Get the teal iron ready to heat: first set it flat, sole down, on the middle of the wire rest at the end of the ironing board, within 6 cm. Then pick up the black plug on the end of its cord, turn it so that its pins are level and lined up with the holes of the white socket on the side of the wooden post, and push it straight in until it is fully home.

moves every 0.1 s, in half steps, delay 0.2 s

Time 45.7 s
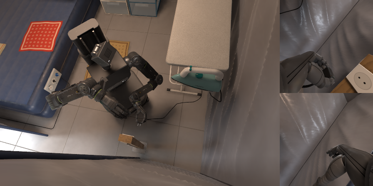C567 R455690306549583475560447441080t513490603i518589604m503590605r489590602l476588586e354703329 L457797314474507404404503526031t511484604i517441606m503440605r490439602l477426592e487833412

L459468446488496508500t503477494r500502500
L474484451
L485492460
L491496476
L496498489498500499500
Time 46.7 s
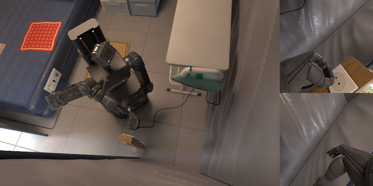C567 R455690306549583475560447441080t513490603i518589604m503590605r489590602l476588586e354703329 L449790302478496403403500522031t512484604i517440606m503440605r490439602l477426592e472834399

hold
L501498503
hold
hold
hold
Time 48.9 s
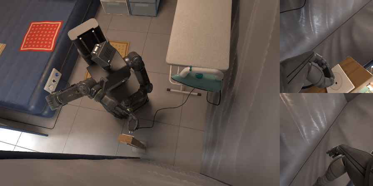C567 R455690306549583475560447441080t513490603i518589604m503590605r489590602l476588586e354703329 L447789300478492403402499522031t512484604i517440606m503440605r490439602l477426592e470834397

L497498488
L498498490
L497498492
L496498494
hold
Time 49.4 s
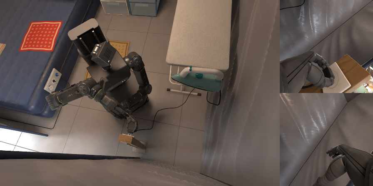C567 R455690306549583475560447441080t513490603i518589604m503590605r489590602l476588586e354703329 L445788297478490403403499522031t512484604i517440606m503440605r490439602l477426592e469833395

L499498497
hold
hold
L498500495t505466487i500519493m501510497r499504499l500501500
L497500488t507457480i500525491m501513496r499506499l500502500
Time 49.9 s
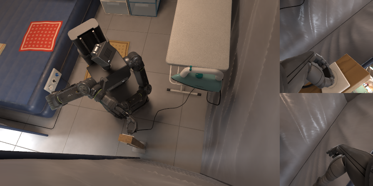C567 R455689306549583475560447441080t513490603i518589604m503590605r489590602l476588586e354703329 L445788296478490403403499522031t512484604i517440606m503440605r490439602l477426592e469833394

L496500485t506457479i499525490
L496498480t506456478i498526490m501514495l500502500
L495500478e502488481
L495500478r501506499l500502500e508484477
L493500477e513482473
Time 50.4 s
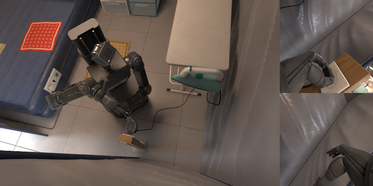C567 R455689307549583475560447441080t513490603i518589604m503590605r489590602l476588586e354703329 L445788294478490403403499522030t512482604i515441605m503440605r488440602l477429592e468832393

L493500472m500513496e512480470
L493500468l500502500e510480469
L492500465e508478468
L492502465e502482472
Le497486477
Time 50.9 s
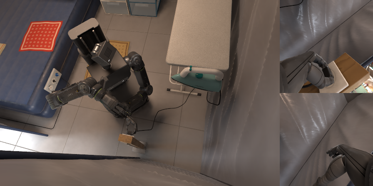C567 R455689307549583475560447441080t513490603i518589604m503590605r489590602l476588586e354703329 L445788293478490403402500522030t511483604i514441605m503441604r489440602l477432592e472829390

Ll500502500
hold
hold
hold
L493502472r501506499l501502500
L492502470
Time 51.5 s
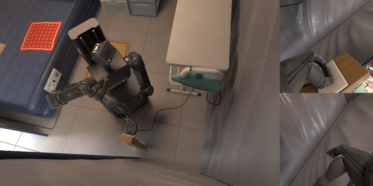C567 R455689307549583475560447441080t513490603i518589604m503590605r489590602l476588586e354704329 L444788292478490403402500522030t512483604i513441605m503441604r489440602l476434592e473829389

hold
hold
hold
L492502483t504464486i503520494m501509498r500504499l500501500
L495500491t501487498i502507499m500503500r500502500
L495500497t500501500i499500500m499500500r500499500l500499500
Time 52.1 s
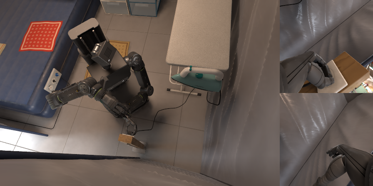C567 R455689307549583475560447441080t513490603i518589604m503590605r489590602l476588586e354704329 L444788291478490403402500522030t512483604i513441605m503441604r490440602l477436592e472828388

L494498504t500501500i499499500m500499500r500499500l500498500e487506505
L493496506t500502500i499499500m500499500r500498500l500497500e486508507
R498498504 L493496510t500502500i499499500m500499500r500498500l500496500
L496496514t500506500i500496500m500496500r500495500l500494500
R500498504 L500498520t500507500i502491500m501491500r500491500l500493500e488512516
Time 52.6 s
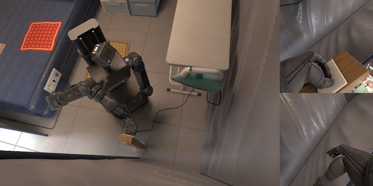C567 R455690306549583475560447441080t513490603i518589604m503590605r489590602l476588586e354703329 L444788291478490403403499522036t512485604i513437605m503437605r489437602l477434592e471829389

L503502528t500505500i502491499m501490500r500491499l500496500
L506506534t500502500i503496500m501495500r500497500
R500498500 L507506536i503501500m500501500r500501500l500502500
L508508535t500499500m500504500
L506506529
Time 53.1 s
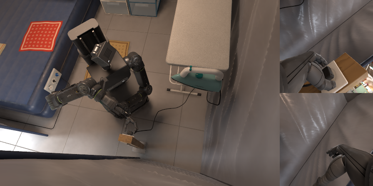C567 R455690306549583475560447441080t513490603i518589604m503590605r489590602l476588586e354703329 L444789297478490403403499522052t512492604i516429605m503428605r489429602l477428592e470832394

R499500502 L504504520r500501500
L501502512
hold
L501500503
hold
